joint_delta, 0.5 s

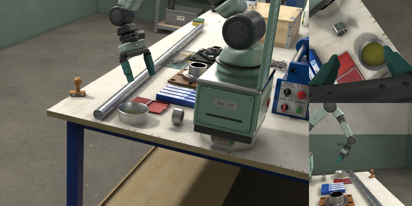R joints 7 41 8 113 6 55 20, 340 3 924, -47 17 -87, 41 91 -4, 94. Camera -327 1616 1543, 33 -86 -38, -92 -38 7

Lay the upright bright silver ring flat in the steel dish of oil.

R484593504539411483405500
